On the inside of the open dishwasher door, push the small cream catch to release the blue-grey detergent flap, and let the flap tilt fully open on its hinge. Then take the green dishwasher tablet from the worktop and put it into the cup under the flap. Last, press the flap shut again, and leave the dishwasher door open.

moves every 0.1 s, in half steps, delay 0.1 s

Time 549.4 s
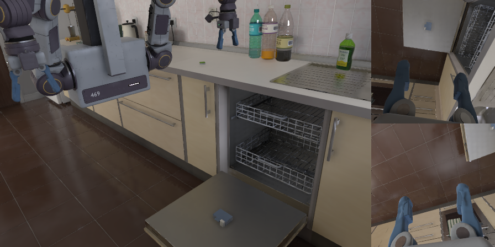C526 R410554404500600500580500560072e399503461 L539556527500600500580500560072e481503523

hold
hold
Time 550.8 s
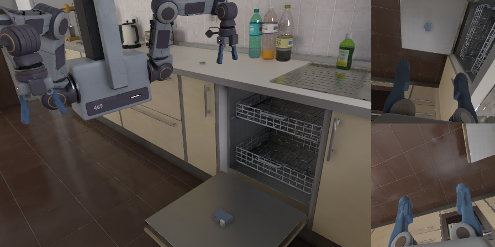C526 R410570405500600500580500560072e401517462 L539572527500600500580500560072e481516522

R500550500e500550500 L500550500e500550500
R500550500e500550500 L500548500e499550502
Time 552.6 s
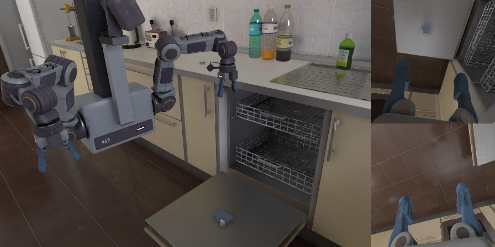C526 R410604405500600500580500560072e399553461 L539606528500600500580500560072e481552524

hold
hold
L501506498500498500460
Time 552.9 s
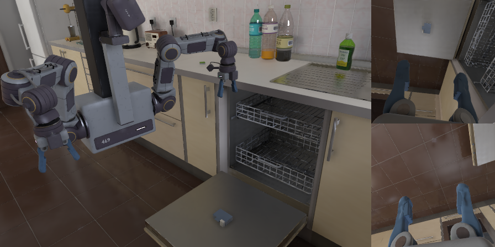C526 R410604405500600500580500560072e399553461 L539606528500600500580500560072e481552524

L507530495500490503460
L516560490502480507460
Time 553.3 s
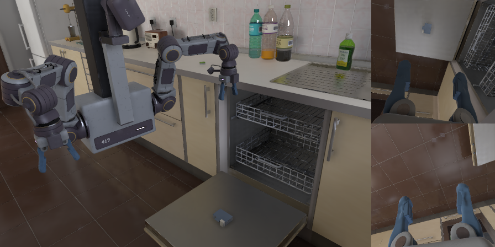C526 R410604405500600500580500560072e399553461 L540611527498600500576502564066e483554522

L514626478502458507460
L510630477503456505460
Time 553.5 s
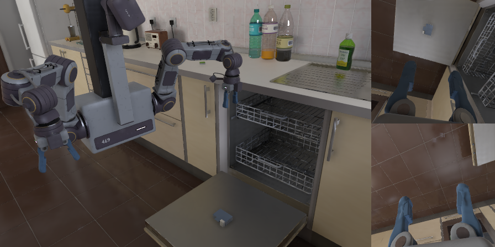C526 R410604405500600500580500560072e399553461 L542620525494600500569504572049e487557518

L506630478505456504460
L502632480506456502500
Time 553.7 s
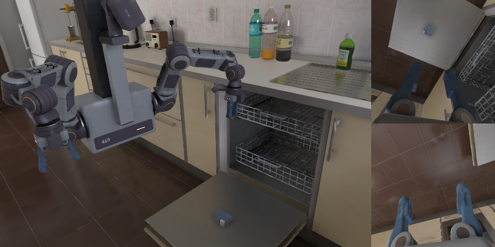C526 R410604405500600500580500560072e399553461 L543632523492600500558505581031e491561514

L500632482504456501500e544558459
L497632482503456500500
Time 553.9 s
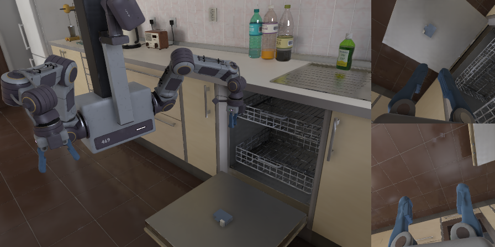C526 R410604405500600500580500560072e399553461 L543643521490600501547504588013e495565510

L497632482503454500500
L495632482503454500500
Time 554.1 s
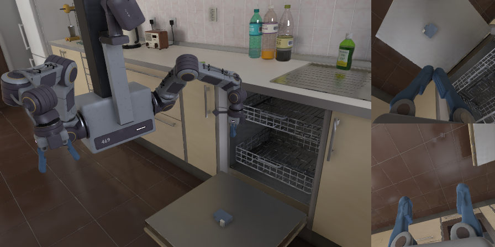C526 R410604405500600500580500560072e399553461 L543658519489599501531503595000e502573506

L495632482503456500500
L493632483503456500500
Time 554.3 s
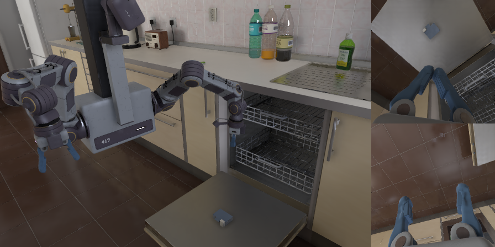C526 R410604405500600500580500560072e399553461 L543667518489599500521502598000e504576505

L492632482501456498500
L490632484501456498500e540588490
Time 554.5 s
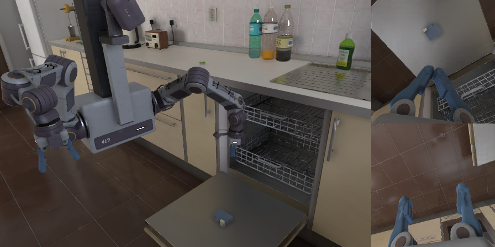C526 R410604405500600500580500560072e399553461 L542679517489599500508501600000e508583504

L490632484501456498500e536592492
L488632484501456498500
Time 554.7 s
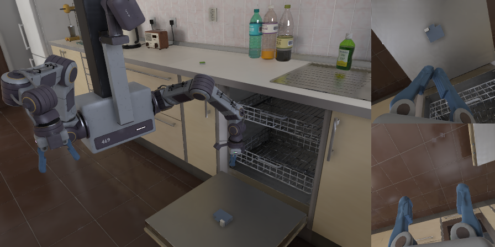C526 R410604405500600500580500560072e399553461 L542691515489599499494500600000e512590503

L488632484501454496500
L486632485501454496500
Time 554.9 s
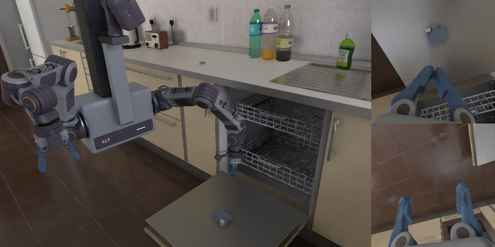C526 R410604405500600500580500560072e399553461 L541702514488599499481499598000e516599503

L485632487501454496500
L485632487500454494500
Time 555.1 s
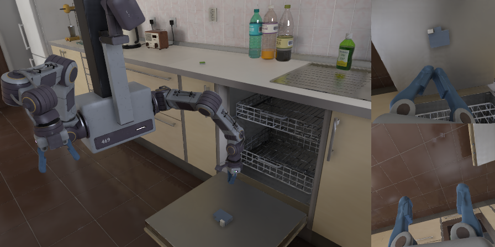C526 R410604405500600500580500560072e399553461 L540714513490599498467498594000e518607503

L483630485500454494500
L482624487500456494500
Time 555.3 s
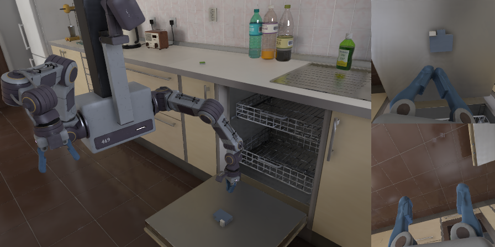C526 R410604405500600500580500560072e399553461 L538726512491600498455498589000e519617505

L485606490500462494500
L488584492498468496500
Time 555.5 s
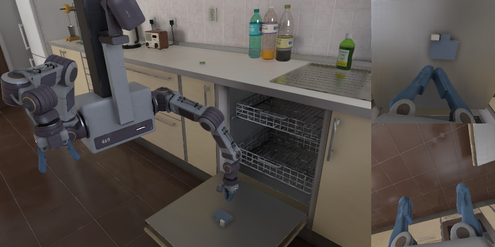C526 R410604405500600500580500560072e399553461 L537738510492600497443498582000e519626507

L494550495
L497522497
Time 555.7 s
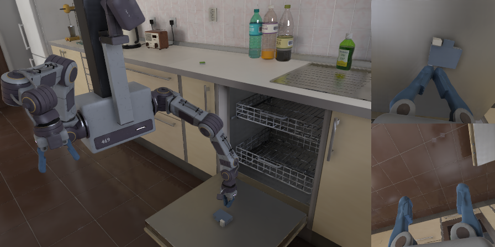C526 R410604405500600500580500560072e399553461 L535746510494600496435499576000e519634510

hold
hold
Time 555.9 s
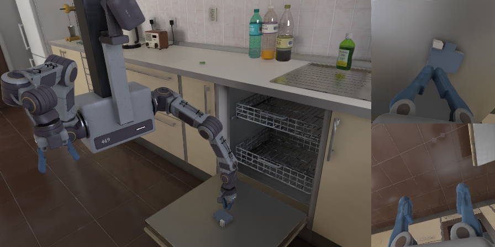C526 R410604405500600500580500560072e399553461 L535749510494600495432499573000e518636511

hold
L499524502501498498500
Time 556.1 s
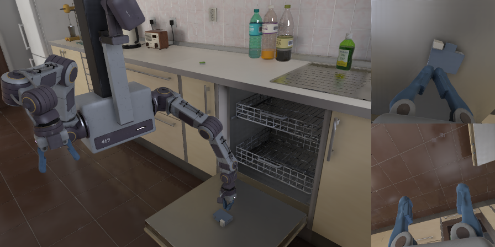C526 R410604405500600500580500560072e399553461 L535749510495600495432500573000e518636511

L499548504503498497500
L498566506504498495500
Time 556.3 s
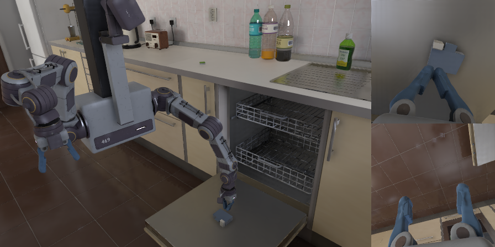C526 R410604405500600500580500560072e399553461 L535750509495600495432500573000e518637511

L498568506504498493500
L497558503
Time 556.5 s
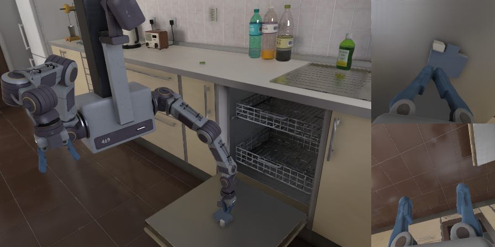C526 R410604405500600500580500560072e399553461 L535755510496600497431500573000e516643513

L497544500
L497532497
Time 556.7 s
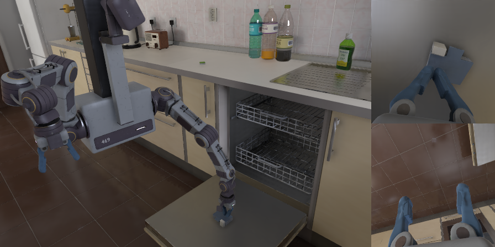C526 R410604405500600500580500560072e399553461 L535761510498600498431500572000e513650516

L494522495
L489512491
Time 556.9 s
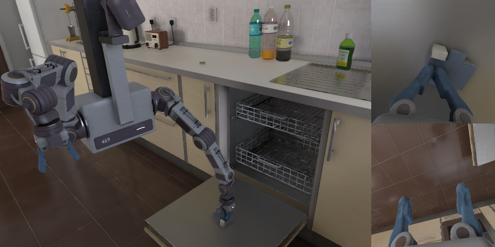C526 R410604405500600500580500560072e399553461 L535764510498600498431500572000e512653518

L486506488500500500500
L486502485
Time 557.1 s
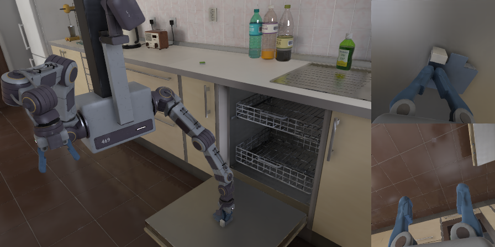C526 R410604405500600500580500560072e399553461 L534766510498600498431500572000e510655519

L486500485
L485498484
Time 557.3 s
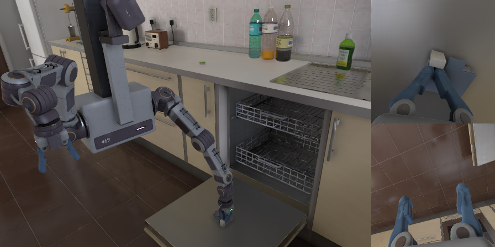C526 R410604405500600500580500560072e399553461 L533766509498600498431500572000e510655518

L480498480
hold
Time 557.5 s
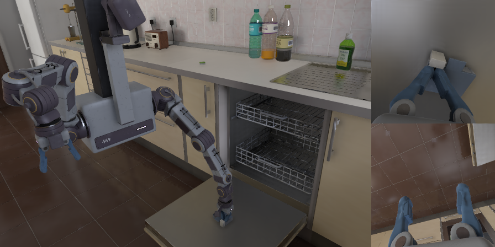C526 R410604405500600500580500560072e399553461 L532766509499600499431500572000e510655517

hold
hold
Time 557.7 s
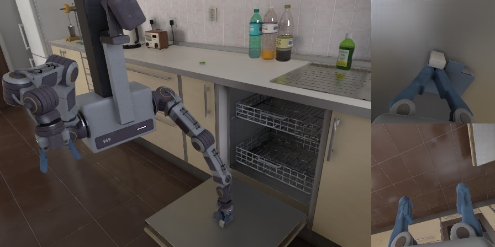C526 R410604405500600500580500560072e399553461 L532766508499600499431500572000e509654516

hold
L486492485
L486482485
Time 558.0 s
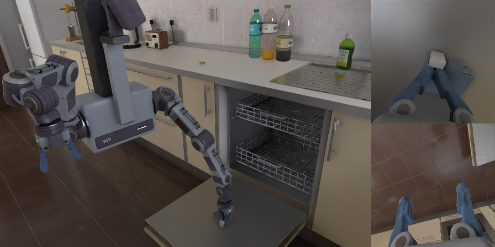C526 R410604405500600500580500560072e399553461 L532766508499600499431500572000e509654516

L489464485e515458465
L492448488
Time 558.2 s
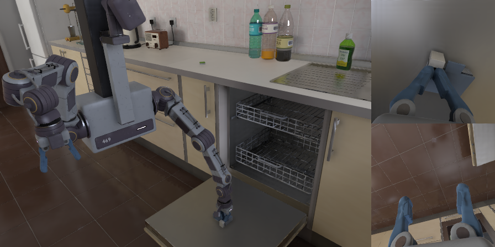C526 R410604405500600500580500560072e399553461 L532765508500600499431500572000e510653515

L503426497
L512408508
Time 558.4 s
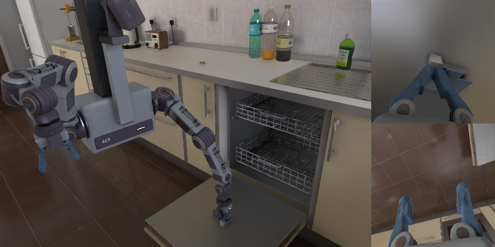C526 R409604404500600500580500560072e399553461 L530759506498600498431501572000e513644509

L513410509
L507428504
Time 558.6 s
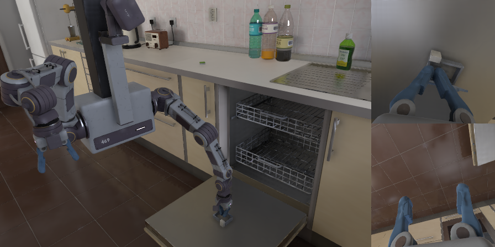C526 R409604405500600500580500560072e399553461 L531753506499600498431501572000e514640507

L500458500
L499480502
